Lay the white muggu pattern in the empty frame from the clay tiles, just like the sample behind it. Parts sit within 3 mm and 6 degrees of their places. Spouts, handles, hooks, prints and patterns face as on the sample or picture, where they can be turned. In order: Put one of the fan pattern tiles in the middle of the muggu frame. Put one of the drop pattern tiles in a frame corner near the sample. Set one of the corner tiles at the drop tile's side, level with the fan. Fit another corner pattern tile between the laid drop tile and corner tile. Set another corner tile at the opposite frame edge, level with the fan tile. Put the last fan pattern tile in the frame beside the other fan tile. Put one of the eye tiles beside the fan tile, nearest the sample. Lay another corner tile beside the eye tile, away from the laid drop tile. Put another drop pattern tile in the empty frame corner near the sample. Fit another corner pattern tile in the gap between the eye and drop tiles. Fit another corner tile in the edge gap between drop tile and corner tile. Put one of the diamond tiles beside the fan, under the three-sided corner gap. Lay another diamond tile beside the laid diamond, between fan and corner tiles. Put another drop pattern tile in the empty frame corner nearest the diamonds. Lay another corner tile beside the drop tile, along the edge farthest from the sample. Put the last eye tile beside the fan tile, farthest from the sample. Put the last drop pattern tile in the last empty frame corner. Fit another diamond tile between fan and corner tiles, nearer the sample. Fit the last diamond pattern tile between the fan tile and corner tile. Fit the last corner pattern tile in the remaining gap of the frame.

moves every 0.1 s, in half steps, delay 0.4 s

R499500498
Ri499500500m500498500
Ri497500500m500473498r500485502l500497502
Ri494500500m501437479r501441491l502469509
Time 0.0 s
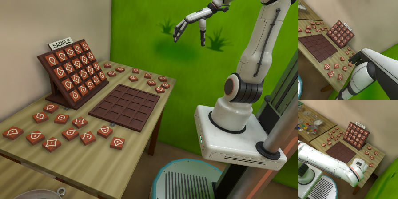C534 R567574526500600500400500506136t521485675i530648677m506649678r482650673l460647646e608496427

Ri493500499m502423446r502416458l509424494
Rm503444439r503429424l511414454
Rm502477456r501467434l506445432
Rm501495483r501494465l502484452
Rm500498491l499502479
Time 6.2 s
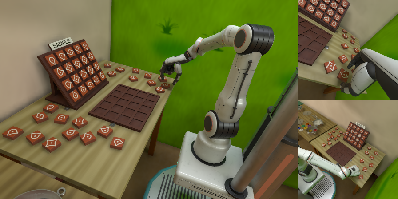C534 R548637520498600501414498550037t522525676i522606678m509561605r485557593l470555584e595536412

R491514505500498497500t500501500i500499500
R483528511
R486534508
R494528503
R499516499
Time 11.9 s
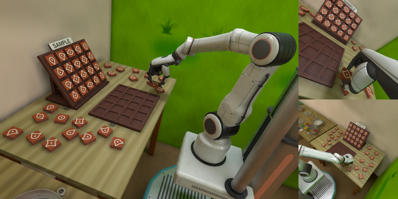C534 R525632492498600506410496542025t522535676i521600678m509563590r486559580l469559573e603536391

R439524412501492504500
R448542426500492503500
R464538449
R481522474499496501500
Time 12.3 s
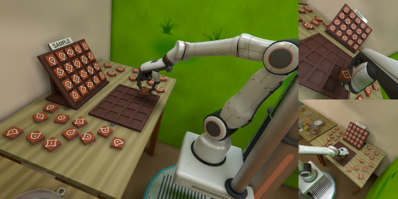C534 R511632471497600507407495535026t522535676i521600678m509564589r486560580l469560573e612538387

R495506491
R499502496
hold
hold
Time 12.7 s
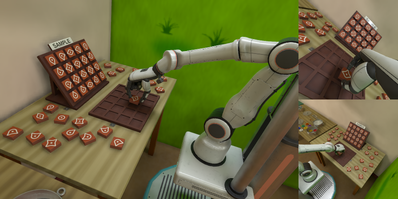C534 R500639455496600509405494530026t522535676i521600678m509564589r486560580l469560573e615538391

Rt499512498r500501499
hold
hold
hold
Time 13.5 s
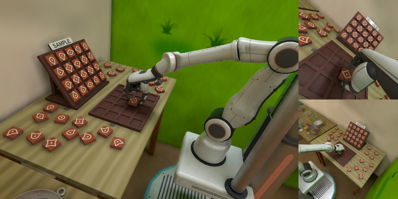C534 R499640454495600508405493529026t520535676i521600678m509564589r486561579l469560572e615538392

R502512493
R500506497
R500506503492500497500
R500506506486500494500
R497502506489500497500t502512497
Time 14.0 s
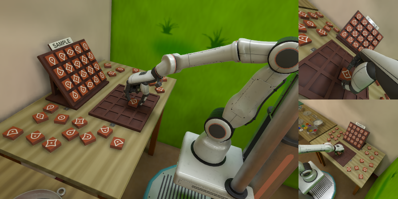C534 R499641453495599509405493532026t520535676i521600678m509564589r486561579l469560572e616538392

hold
R500500500
hold
hold
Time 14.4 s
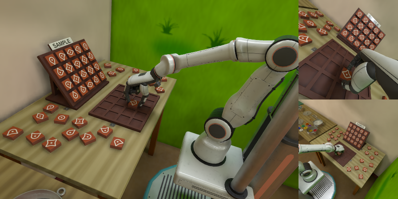C534 R499643453498600504405497532026t520535676i521600678m509564589r486561579l469560572e613537393

Rt501506499i501494499
R501500501497500500500t500500501i500499500
Rt500499500i500501500
R500498500t500498500i500501500
R501484499t500498500i500502500
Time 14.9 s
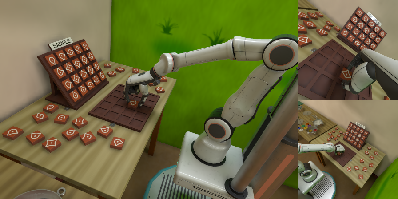C534 R499643453498600502405497532026t521535676i521600678m509564589r486561579l469560572e612537394

R501462499503500500500t500497500i500502500
R489452497504500499500t500495500i500504500m500498506r500498505l501497503
R467462487504500499500m500497510l500498504
R440476473506500497500m500497511r500496506l501497508
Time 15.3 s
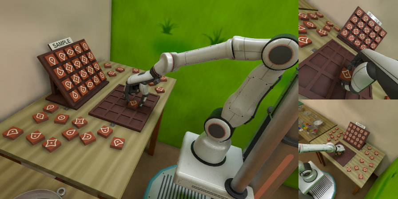C534 R499643453498600501405498532028t521533676i521602678m509564589r486561579l469560572e611537394

R421492458510500496500t501498500m500500509r500499507l500499505
R410498447510498496500m500501506
R409500439511498498500m500500503r500500506l501500502
R414498435510500499500m500500502r500500503l501500502
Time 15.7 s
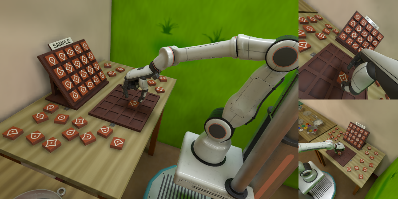C534 R496635452499600504405498532034t520529676i521605678m509562595r486559583l469558575e613538394

R415500431510500499500r500500503l501500502
R414500433510498499500m500501501l500500503
R412500434510498499500
R413498438510498499500l500499502
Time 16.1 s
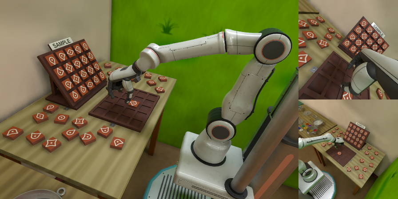C534 R478634442502599511405499532035t521527676i521606678m509562604r486558590l469556580e603536402

R412498445510498499500l501499501
R404500452510498499500
R403500462510500499500
R399498476510500499500
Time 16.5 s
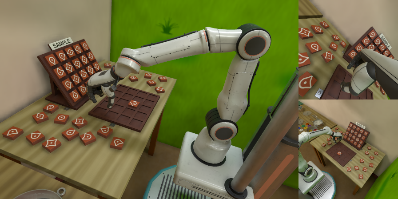C534 R459634427505598519405498531036t521527676i521606678m509562605r486558593l469556584e587536405

R397498491510498499500
R398498507510498499500
R400498521510498499500
R408510533510498499500
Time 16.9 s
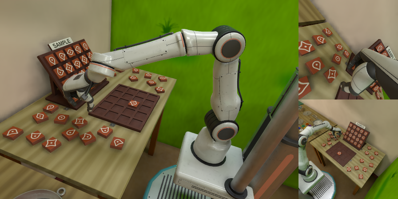C534 R439634417507596527405498531036t521527676i521606678m509562605r486557593l470555585e566540402

R420530540510498502500
R442534537507498502500
R468524524504498502500
R488510514
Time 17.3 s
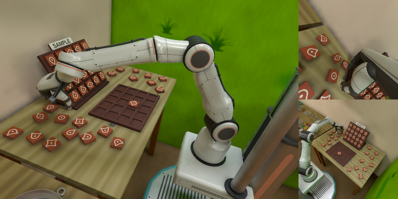C534 R416634417510593534405499530036t521527676i521606678m509562605r486557593l470555585e544552400

hold
hold
hold
hold
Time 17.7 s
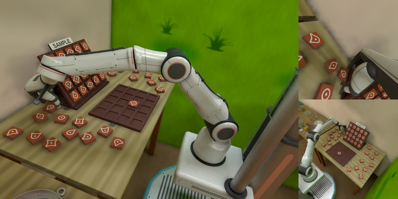C534 R403640423511591539404499529036t521527676i521606678m509562605r486558593l470555585e531563401

hold
R498502504
R491514508
R491522511
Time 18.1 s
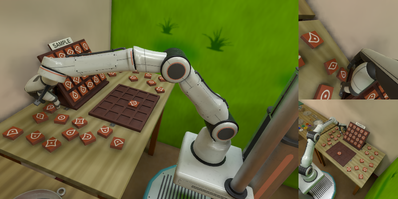C534 R402641424510591540404498529036t521527676i521606678m509562605r486558593l470555585e531563401

R497522511
R502514509
hold
R504500502
hold
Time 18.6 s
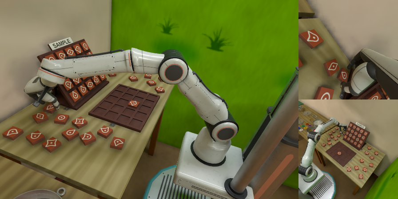C534 R401644425510591539404498529036t521527676i521606678m509562605r486558593l470555585e529565401

hold
hold
R501498501500498500500t500506500i500493500
Rt500511500i500488500
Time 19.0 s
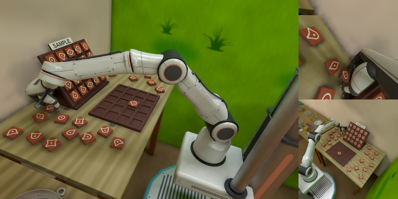C534 R401646426510591539404498529036t521527676i521606678m509562605r486558593l470555585e529565402

R503498500500496500500t500512500i500487500
Rt500498500i500490500
R503498500500498500500t500502499i501494498l500500499
R503498500500498500500t501508498i502491497m500500496r500500496l500500497
R503498500500496500500t501516497i502490497l501500496
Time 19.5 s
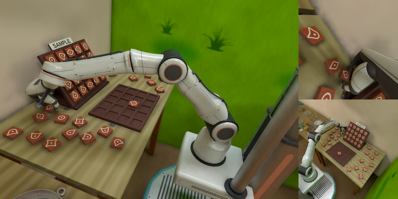C534 R401646426509591540404498528027t521533677i521599679m509562605r486558593l470555585e529565402

R501492501m500500495r500500496l501501496
R503472503i501489497m500500495r500500496l501501496
R504448499500498500500i501488497r500500496l501501496
R515440484501492501500m500500496r499501496
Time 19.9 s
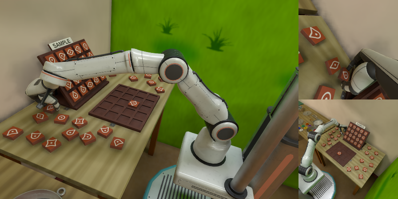C534 R401646426509591540403498525027t521531677i522597678m509562603r486557591l470555583e530565402

R527446464501482501500m500500496r499501496l500501497
R545460448501466501500
R561472442501452501500m500500496r500501496l500501497
R576486447501446501500m500500496l500501497
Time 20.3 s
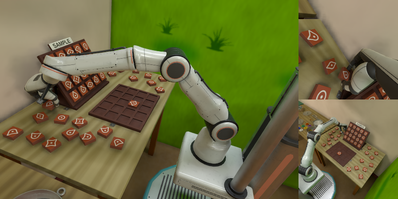C534 R401639426508591541403498523026t521532676i522597678m509562597r486557586l471556578e531563402

R579494462500446500500
R571500483497454500500m500501497r499502498l500501498
R557500502497466500500
R551502511497472500500
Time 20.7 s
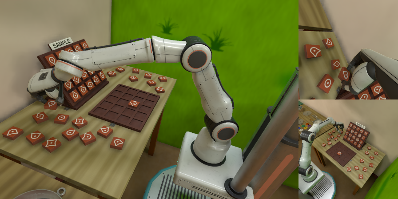C534 R411632414494590543400496495026t521532676i521597678m509562592r486558582l470558574e545551401

R548500513499474499500
R543498517499474499500
R536498521497476500500
R534498523497478500500
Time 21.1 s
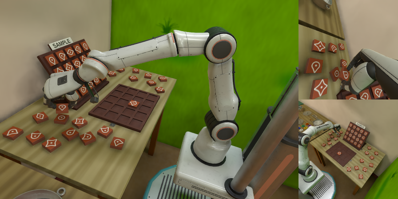C534 R424632411480589540407496464026t521532676i521597678m509563589r485560580l469559572e563542404

R534498523499478499500
R534500523499476499500
R537500528500474500500
R538498533499472501500
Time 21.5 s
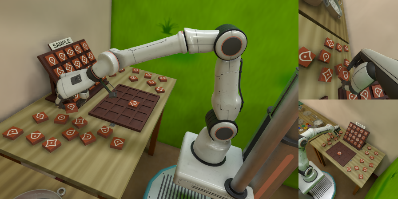C534 R432632414472589536415495447026t521532676i521597678m509563589r485560580l469559572e572539406

R541498536499470501500
R548500540499466499500
R559500546499458499500
R566508548499452501500
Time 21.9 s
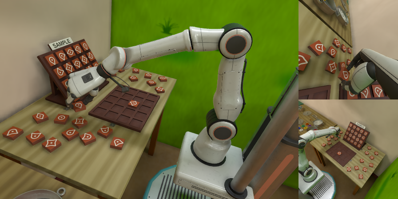C534 R439632419466589530427495432026t521532676i521597678m509563589r485560580l469559572e577537408

R565532541497454500500
R555544531499462499500
R537536517499476496500
R520518507499490496500
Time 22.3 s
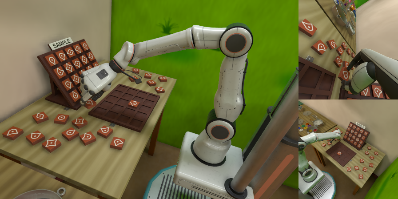C534 R449632427457588519449494414026t521532676i521597678m509563589r485560580l469559572e580537411

R510508502
R504502502
hold
hold
